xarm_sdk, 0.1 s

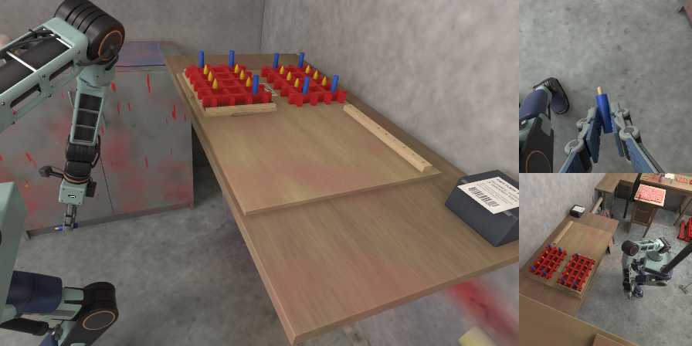R 111 367 516, -31 6 -95, 14 99 1, 15. Base. Camera 328 -466 1273, 35 73 -59, 93 -36 10
arm.set_servo_cartesian([110.9, 367.4, 515.6, 179.4, -18.6, 172.0])
arm.set_gripper_position(91)
base.move(0.0, 0.0, 0.0)

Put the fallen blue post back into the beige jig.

arm.set_servo_cartesian([110.9, 367.4, 534.6, 179.4, -18.6, 172.0])
arm.set_gripper_position(0)
